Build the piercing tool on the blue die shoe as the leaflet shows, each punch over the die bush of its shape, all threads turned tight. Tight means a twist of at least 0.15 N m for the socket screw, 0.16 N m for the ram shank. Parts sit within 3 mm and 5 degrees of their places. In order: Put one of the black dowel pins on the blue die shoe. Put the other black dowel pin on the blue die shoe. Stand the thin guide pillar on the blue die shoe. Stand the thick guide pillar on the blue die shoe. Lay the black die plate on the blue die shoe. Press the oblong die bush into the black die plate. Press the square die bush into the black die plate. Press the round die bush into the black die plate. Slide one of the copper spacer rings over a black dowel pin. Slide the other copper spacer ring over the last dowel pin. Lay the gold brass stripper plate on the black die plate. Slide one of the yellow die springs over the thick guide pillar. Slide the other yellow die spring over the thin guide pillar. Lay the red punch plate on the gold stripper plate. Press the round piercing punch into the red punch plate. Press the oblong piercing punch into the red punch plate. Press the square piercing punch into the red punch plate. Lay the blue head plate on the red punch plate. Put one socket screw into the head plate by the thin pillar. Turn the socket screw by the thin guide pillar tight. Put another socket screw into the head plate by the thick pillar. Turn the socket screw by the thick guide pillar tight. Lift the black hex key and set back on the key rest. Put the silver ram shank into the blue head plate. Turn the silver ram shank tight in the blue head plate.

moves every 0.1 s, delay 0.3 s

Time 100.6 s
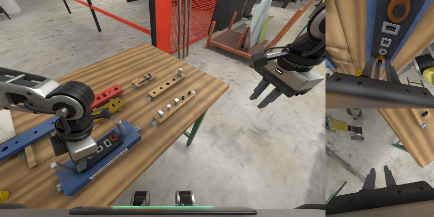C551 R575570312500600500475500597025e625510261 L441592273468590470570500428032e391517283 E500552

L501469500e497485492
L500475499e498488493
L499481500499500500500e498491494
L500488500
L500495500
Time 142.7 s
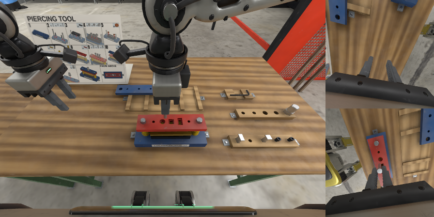C551 R503564300500600499499501600015e573495300 L429570311500600500501500400038e378516261 E500552

hold
hold
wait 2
R500507501
R500513502501500500500
R500513502
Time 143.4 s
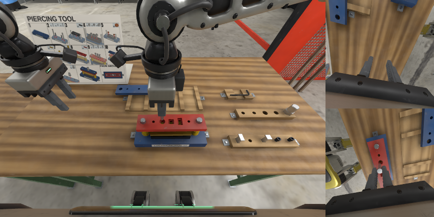C551 R501566301500600500498500600015e572496301 L429570311500600500501500400038e378516261 E500552

R501510501
R500510500
R500511500
R500515500
R500519500
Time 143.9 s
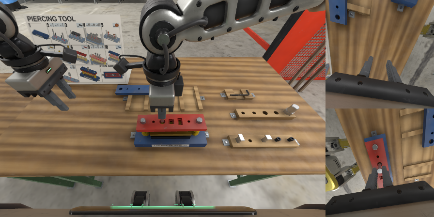C551 R501571301500600500499500600015e571498302 L429570311500600500501500400038e378516260 E500552

R500516500
R500511500
R500506500
hold
hold
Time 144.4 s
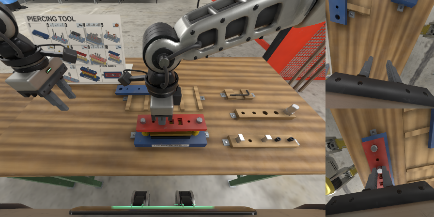C551 R501579301500600500498500600015e570502304 L429570311500600500501500400038e378516260 E500552

R500500500500500500510
R500500500500500500508
R501499500
R506492500
R513486499500500500503
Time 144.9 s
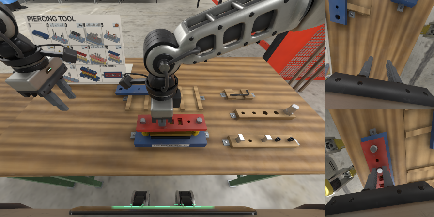C551 R501580301500600500499500600025e570502304 L429570311500600500501500400038e378516261 E500552

R529487497e529490488
R544491495
R552495495
R554498495500500500505
R554501494
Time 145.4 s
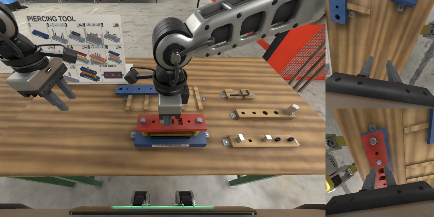C551 R508576301500600500498500600026e577500301 L429570311500600500501500400038e378516260 E500552

R554502494500501499503e550509465
R554505494e548512460
R554507494499500499503e545518456
R553510495e542524453
R551514495e534527453
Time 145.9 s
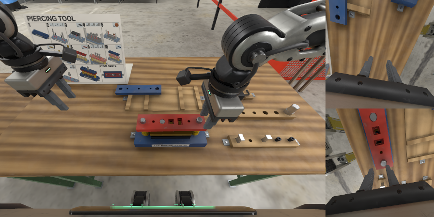C551 R533574298499600501499499600034e605502286 L429570311500600500501500400038e378516260 E500552

R543518496e527526458
R533520497e517521468
R520519498
R509516500
R503510500
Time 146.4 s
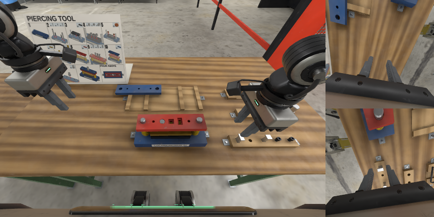C551 R562581295499600500499500600037e626515262 L429570311500600500501500400038e377516261 E500552

R500505500
R500502500
hold
hold
hold
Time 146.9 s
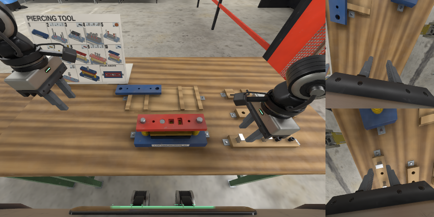C551 R568588295500600500499500600037e628519257 L429570311500600500501500400038e378516260 E500552

R500508500
R500515499
R500516499e501507502
R499512500e501507502
R500507500
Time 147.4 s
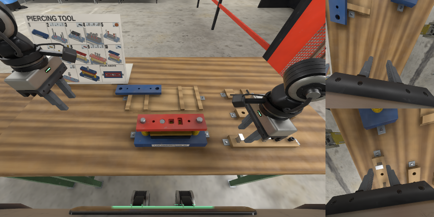C551 R568590295500600500499500600037e628519258 L429570311500600500501500400038e378516261 E500552

hold
hold
R500500500501500500463
hold
hold
hold
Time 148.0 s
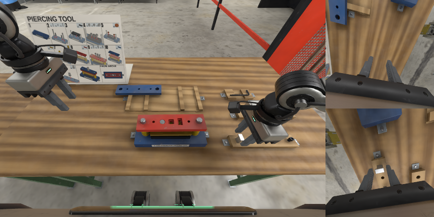C551 R568595294500600500499500600037e628522259 L429570311500600500501500400038e378516261 E500552

R500498500
R500490500
R498480500
R492470501
R484463502
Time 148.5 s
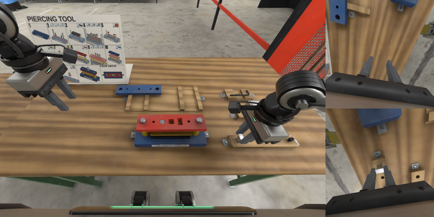C551 R568594294500600501499499600023e628522258 L429570311500600500501500400038e378516260 E500552

R472463504e487475526
R463467505
R457472506
R455476506
R453480506e463473537
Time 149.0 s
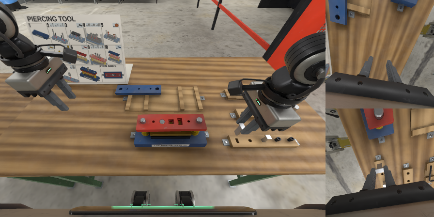C551 R559577296500600501499499600023e625515263 L429570311500600500501500400038e377516261 E500552

R452482506e459475534
R451485506e457479531
R452489506e457483527
R457494506500500501500
R465498505
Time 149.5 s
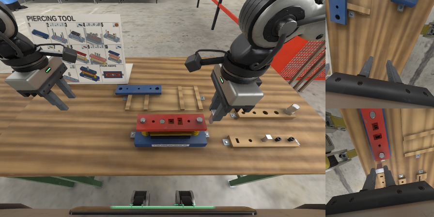C551 R534565299501600501499499600023e606500284 L429570311500600500501500400038e378516261 E500552

R477503503
R487507502
R495506501
R499504500
hold
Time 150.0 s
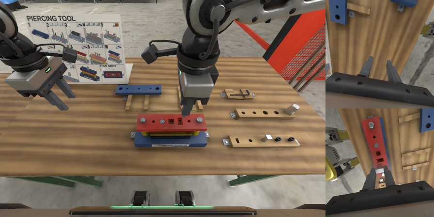C551 R516564301500600500499500600023e587495295 L429570311500600500501500400038e378516261 E500552

hold
hold
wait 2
R500507502
R501513503
R501514502499501500500
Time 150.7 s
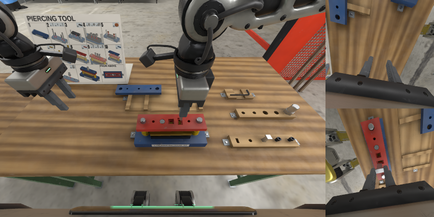C551 R515565301500600501499499600023e586496296 L429570311500600500501500400038e378516260 E500552

R500510500
R500509500500500500500
R500511500
R500516500
R500519500
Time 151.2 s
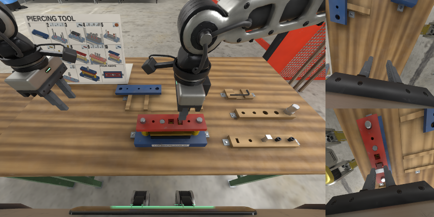C551 R515571302500600500500500600023e585499298 L429570311500600500501500400038e378516260 E500552

R500516500
R500511500
R500506500
hold
hold
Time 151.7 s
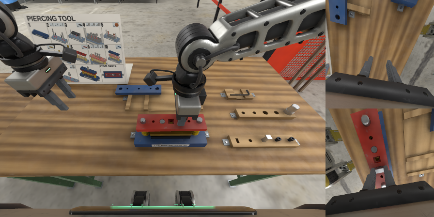C551 R515579302500600500500500600023e584502300 L429570311500600500501500400038e378516260 E500552

R500500500500500500510
R500500500500500500507
hold
hold
R502496500
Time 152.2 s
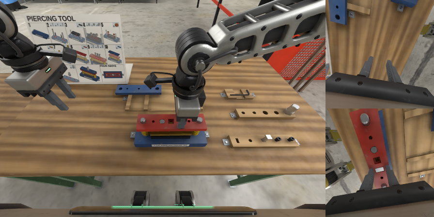C551 R515580302500600500500500600033e584503300 L429570311500600500501500400038e378516260 E500552

R507489500e508492494
R518486498e520492488
R534489496e535496480
R546494496e545502473
R551498496e549507467
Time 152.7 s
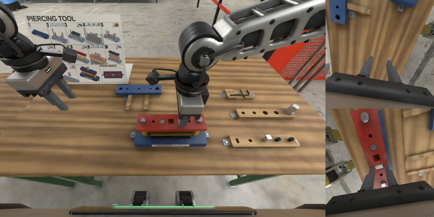C552 R518577302500600500500500600030e586502299 L429570311500600500501500400038e378516260 E500552

R552502495e547512463
R551503495
R552505495
R552506496
R552507495
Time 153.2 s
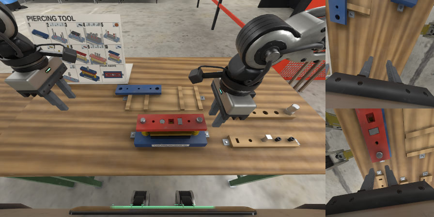C551 R543575299500600500500500600030e609504284 L429570311500600500501500400038e378516260 E500552

R551509495
R551510495
R550512496
R546513497
R539513497
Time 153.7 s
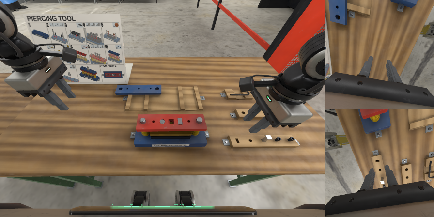C551 R570579297499600500500500600030e628517258 L429570311500600500501500400038e378516260 E500552

R528513498
R516513499
R508510500
R503506500
R500503500
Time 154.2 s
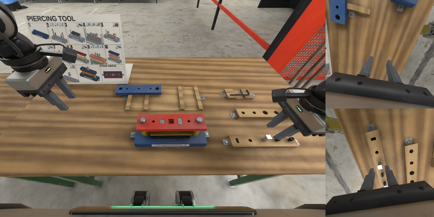C551 R590586295500600500500500600030e632528237 L429570311500600500501500400038e377516261 E500552

hold
hold
hold
R500508500500499500500
R499515499
R499516499
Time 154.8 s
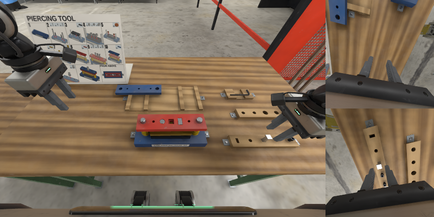C551 R591588295500600500500500600030e632529236 L429570311500600500501500400038e378516260 E500552

R500512499
hold
R500502500
hold
R500500500500500500470
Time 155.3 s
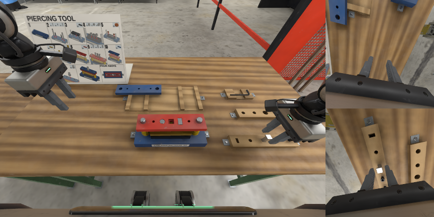C551 R591594295500600500499500600030e632529237 L429570311500600500501500400038e378516260 E500552

hold
hold
hold
R500494500
R500484500
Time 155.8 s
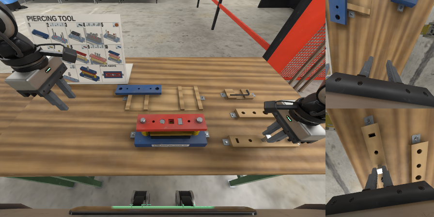C551 R591595295500600500499500600015e632529237 L429570311500600500501500400038e378516261 E500552

R493475501
R482468502
R469467503
R459471503
R453476503e491472544
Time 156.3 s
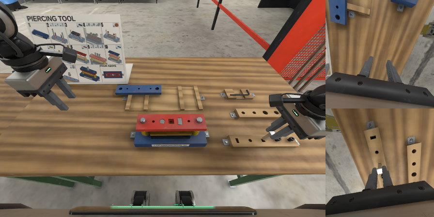C551 R589587295500600500499500600015e632529237 L429570311500600500501500400038e377516261 E500552

R450479504
R450481504
R448484504
R448486504
R447487505
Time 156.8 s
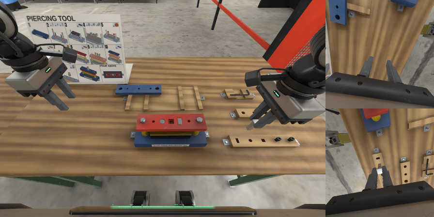C551 R566573297501600500499500600015e628517257 L429570311500600500501500400038e378516261 E500552

R447489505e458473541
R447490505
R447491505
R447492504
R450495504
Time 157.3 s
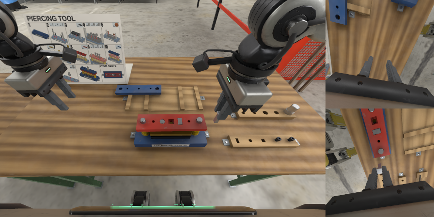C552 R538566298501600500499500600015e610502282 L429570311500600500501500400038e378516260 E500552

R457498504
R468502503
R480505502e480498507
R490507501
R497505501
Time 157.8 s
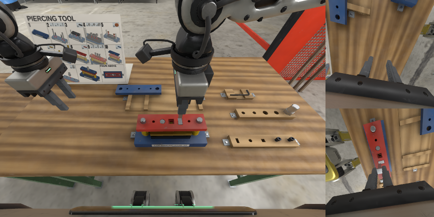C551 R512563300501600500499500600015e585495297 L429570311500600500501500400038e378516261 E500552

R500503501
hold
hold
hold
hold
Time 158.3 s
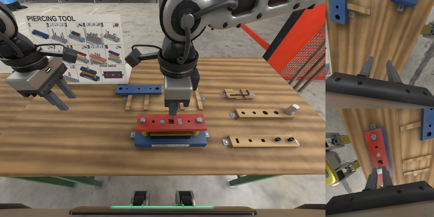C551 R508565301500600500499500600015e579495299 L429570311500600500501500400038e378516260 E500552

hold
R500507501
R499513501
R499513501500501500500
R499510500
R500510500
R500511500
R500515500
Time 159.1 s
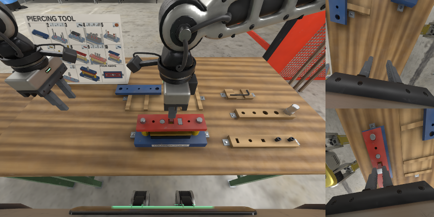C552 R508569301500600500499500600015e578497300 L429570311500600500501500400038e378516260 E500552

R500518500
R500516500
R500511500
R500506500
hold
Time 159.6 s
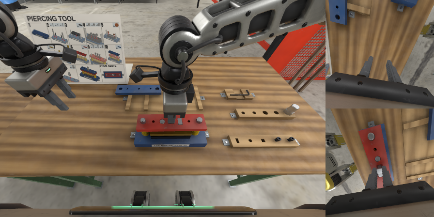C551 R508577301500600500500500600015e577501302 L429570311500600500501500400038e378516260 E500552

hold
R500500500500500500510 L506498507500500500503
R501499500500500500507 L514497515500500500507
R505493501 L523502524
R511485502 L529507531500500500506
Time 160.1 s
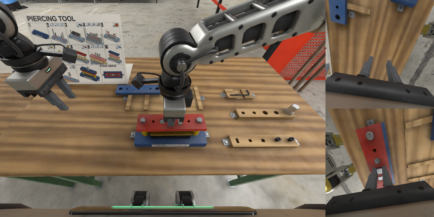C551 R508580301500600500500500600015e577502303 L429570311500600500501500400038e378516260 E500552

R525483504 L533511535
R539485506e539494481 L535513536500500500505
R547488508e545497476 L535515536
R549490508e546503473 L534516536501500500505
R550492508e545507470 L533518536
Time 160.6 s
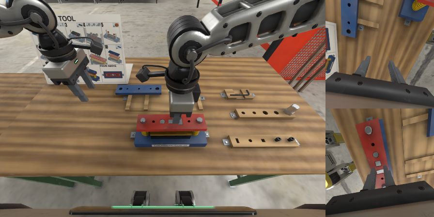C551 R514575302500600500500500600022e583501300 L441572325500600499501499400051e387512277 E500552

R551493508e542509467 L533519536501500500505
R551494508e538511466 L533519535
R551495508e534513466 L532519533501501499503
R551496508e530515466 L527519529
R549498508e526516467 L521518523501500500500
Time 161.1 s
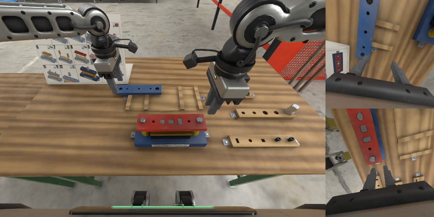C551 R540570307499600500500500600022e607502284 L459581344500600499501499400066e407514296 E500552

R544500507e519514472 L513515515
R538501506 L507512508
R528504505 L502509504
R518506503
R509505502 L500502501
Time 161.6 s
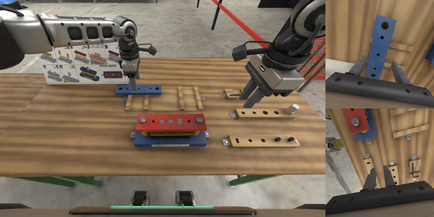C552 R566568311499600500500500600022e623510266 L472590357500600499501499400069e424521305 E500552

hold
hold
hold
L500509500
L500518500
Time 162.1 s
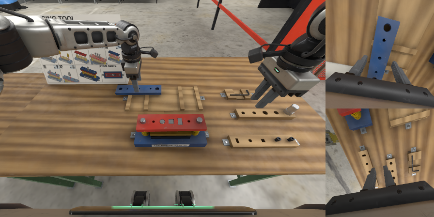C551 R575570312500600500500500600022e626514261 L473593358500600500501500400069e426523306 E500552

L500521500
L500516500
L500509500
hold
hold
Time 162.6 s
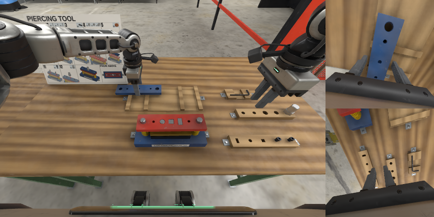C552 R575570312500600500500500600022e626514262 L473600358500600500501500400069e426526306 E500552

L500500500500500500460
L500500500500499500460
L500500500500499500460
L500500500500500500490
L500498499500500500490
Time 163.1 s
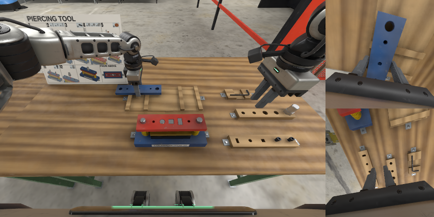C551 R574570312500600500500500600022e626514262 L473601358500600500501500400056e427527306 E500552

L502490497500500500490
L506479493
L516467485
L526459475
L531460468
L533463467e506478499
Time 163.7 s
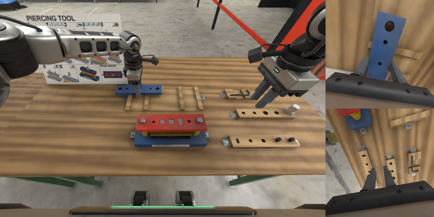C552 R575570312500600500500500600022e626514261 L474599356500600500501500400056e426525305 E500552

L533468466e509479499
L533469465e514479500
L534470465e515480499
L533472465e517481499
L530477468e517484499
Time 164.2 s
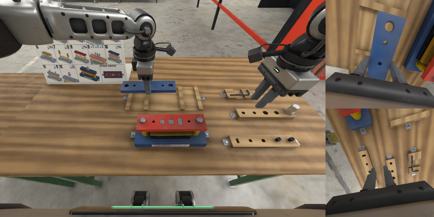C552 R575570312500600500500500600022e626514261 L489581341500600500501500400056e428514305 E500552

L525483473e517489500
L518492481e513494500
L511499489e509500501
L504501495e504502501
L501500499e501500500
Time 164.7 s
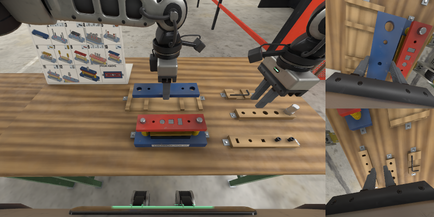C552 R574570312500600500500500600022e626514262 L505570324500600500501500400056e436506305 E500552

Le500499500
hold
hold
L499497499
hold
